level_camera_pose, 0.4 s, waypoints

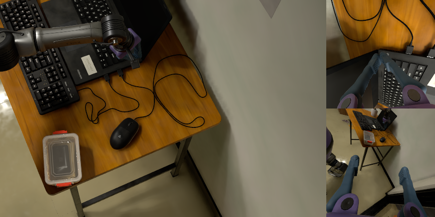R -170 1325 21, 23 42 88, 97 -17 -17, 100. L 35 1540 831, 33 94 12, -71 33 -63, 0. Camera 2349, 7 92 39, 100 -8 0
R457831255523542588597483483100 L509885458533594512429533437000

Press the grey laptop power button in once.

L509892457533594512430533437000
